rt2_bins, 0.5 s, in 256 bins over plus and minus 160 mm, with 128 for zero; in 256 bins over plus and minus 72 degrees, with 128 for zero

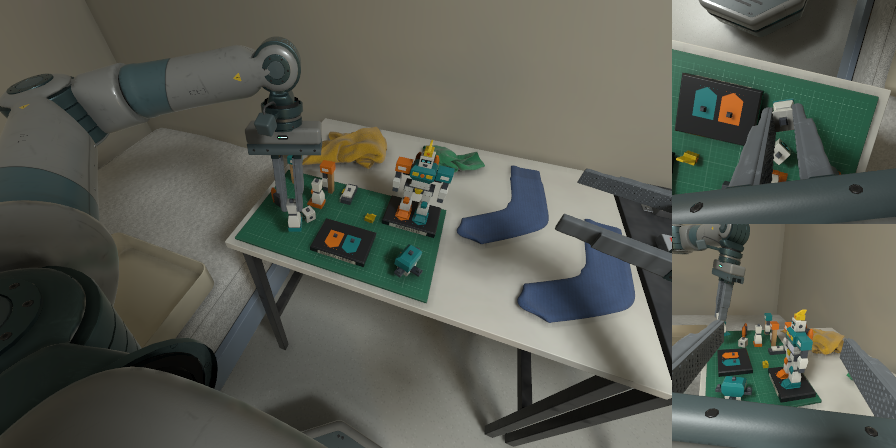R 582 -109 260, 18 98 -7, 98 -19 -4, 128. L 465 343 129, -17 -9 -98, -49 87 0, 19. Camera 123 40 570, 58 33 -75, 50 -87 0

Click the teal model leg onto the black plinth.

0 128 128 128 128 128 128 0 139 100 138 128 128 208 255
